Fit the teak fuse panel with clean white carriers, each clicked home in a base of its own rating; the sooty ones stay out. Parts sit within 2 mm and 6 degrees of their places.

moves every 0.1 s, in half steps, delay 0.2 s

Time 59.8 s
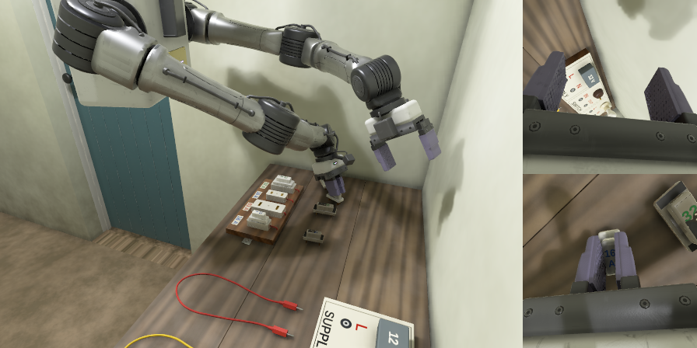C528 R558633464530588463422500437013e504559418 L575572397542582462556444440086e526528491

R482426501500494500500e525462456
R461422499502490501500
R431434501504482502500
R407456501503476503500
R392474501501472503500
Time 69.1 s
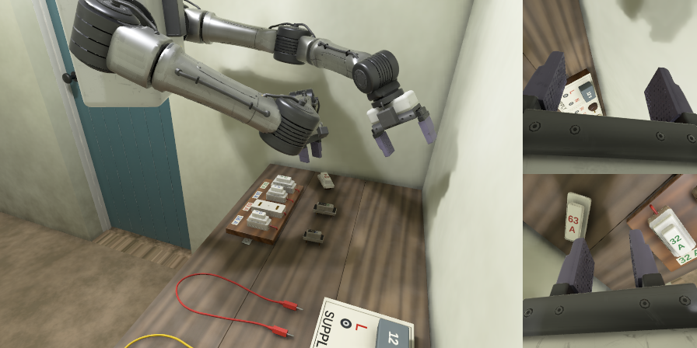C528 R542614485515598485411506454040e513557416 L582572416546582467563444447086e522528503

R547530519503540507500
R534522514501528506500
R517512506501514503500
hold
hold
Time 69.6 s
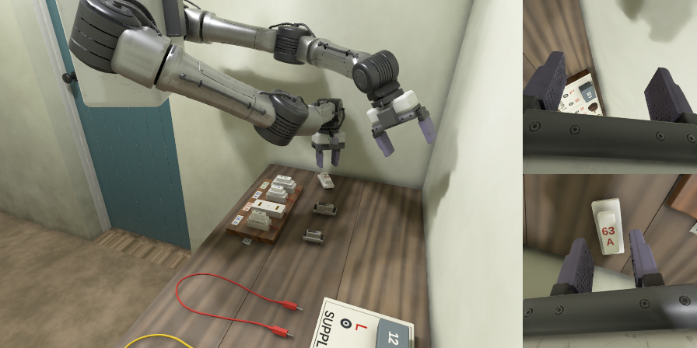C528 R554621489502599486401500486040e510558429 L582572416546582467563444447086e522528503

hold
R500516504
R499532506
R498544508
R498546508
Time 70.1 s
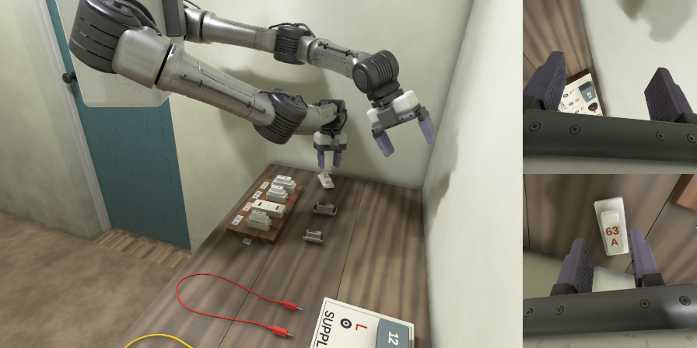C528 R555622490502599486401500488040e509558430 L582572416546582467563444447086e522528503

R499540506
R499530506500500500460
R501518503
R501510503
hold
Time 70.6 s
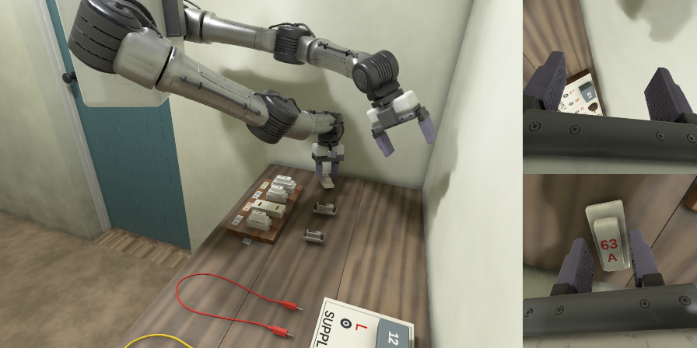C528 R554633491501599486401500488040e505561438 L582572416546582467563444447086e522528503

hold
hold
hold
hold
hold
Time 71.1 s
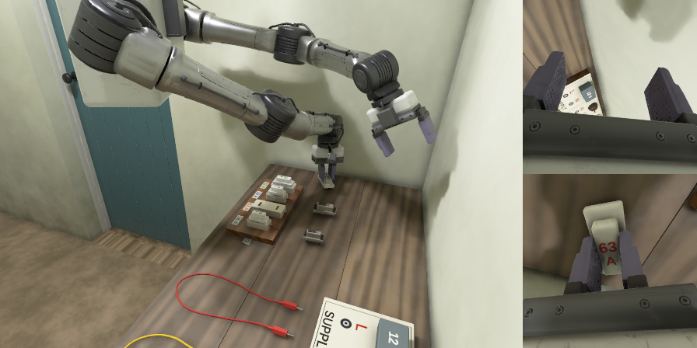C528 R554634492502599486401500488021e504561439 L582572416546582467563444447086e522528503

R500476500
R497452498
R488430488500492500500e531486434
R474424474502484501500e535486413
R452432456502472501500
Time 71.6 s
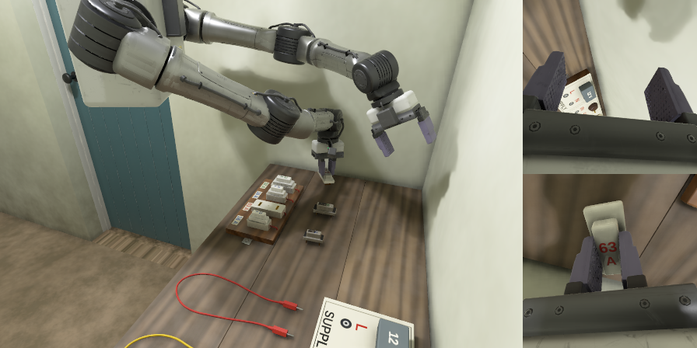C528 R554628491502599486401500488021e506560436 L582572416546582467563444447086e522528503

R434450443502464501500
R423468434501458503500
R420476432501456503500
R420484432501456503500
R420488432500456500500
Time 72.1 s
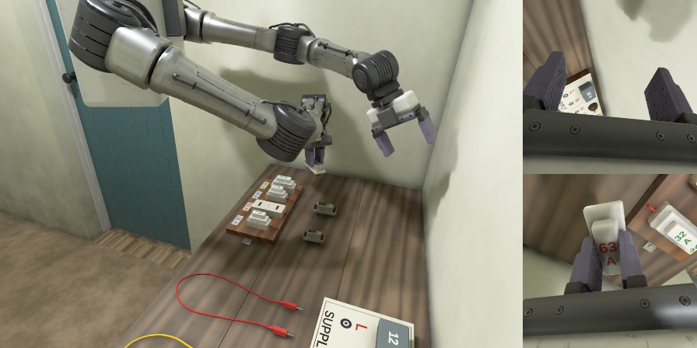C528 R539614479506599488408501460021e512559409 L582572416546582467563444447086e522528503

R418490431500454500500
R418492431499454502500
R418496431499454502500
R420500432498454499500
R424510437498454499500e483488436
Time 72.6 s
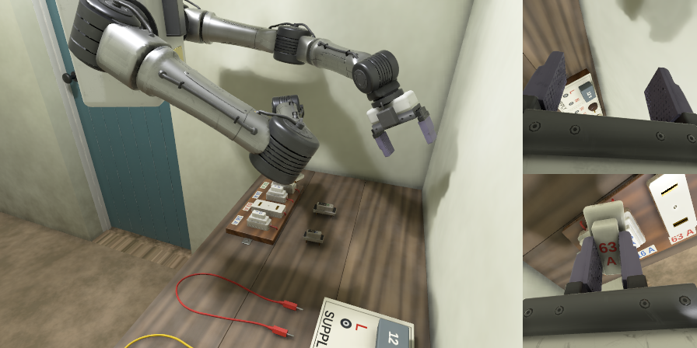C528 R518611461510599492431501428021e509559386 L582572416546582467563444447086e522528503

R435522446497458501500
R460534466497470501500
R482538484498480499500
R495526497
hold
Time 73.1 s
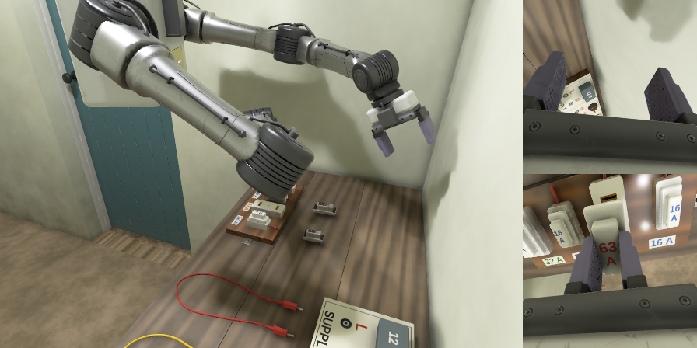C528 R503616448513599494459500409021e505557371 L582572416546582467563444447086e522528503

hold
R500500500
hold
R503508499
R506514499
R507518497
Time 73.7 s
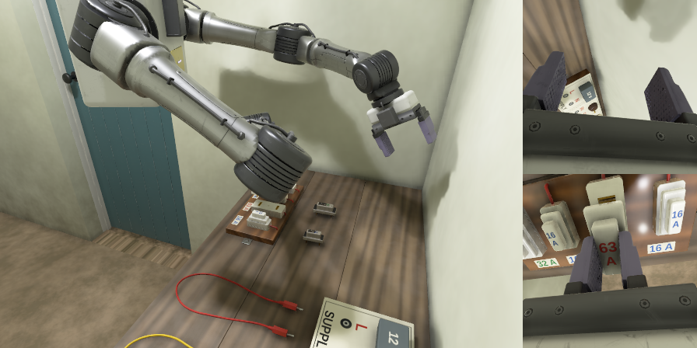C528 R502618448514599494462500408021e504558370 L582572416546582467563444447086e522528503

R507518497
R504516498
R503512499
R502508501
R500506500
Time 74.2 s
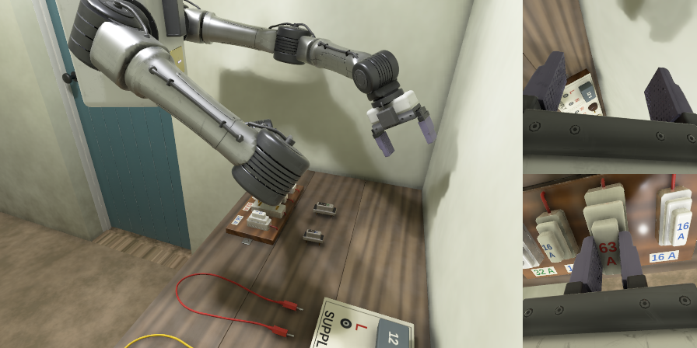C528 R504623447514599494462500408021e503560370 L582572416546582467563444447086e522528503

R500508500
R500508500
R499508502
R500508500
R500506500
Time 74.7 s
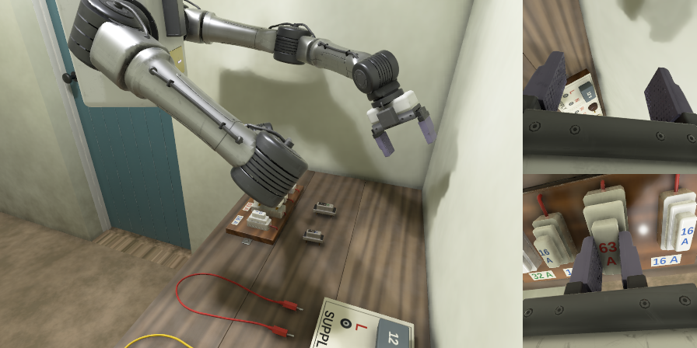C528 R504625447514599494462500408021e502561371 L582572416546582467563444447086e522528503

hold
hold
R500508500
R500514500
R500518500
R500518500
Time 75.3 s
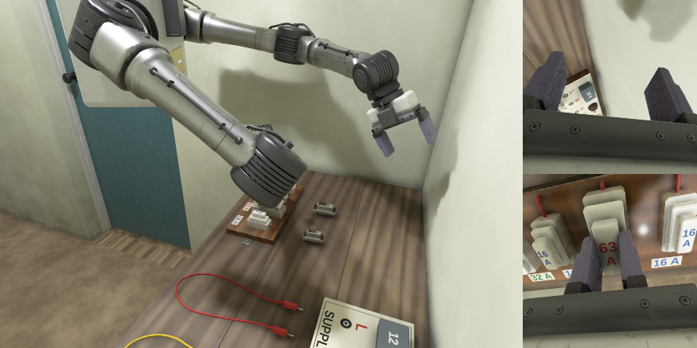C528 R504626447514599494462500408021e502562371 L582572416546582467563444447086e522528503

R500522500
R500522500500500500500
R500520500
hold
hold
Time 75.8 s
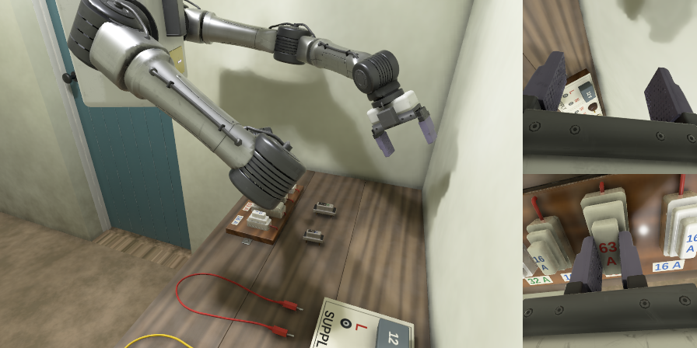C528 R504628447514599495462500408021e502562371 L582572416546582467563443447086e522528503

R499512502
R499504502
R499500502
R499498502
R501496503
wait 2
R499498502500500500515
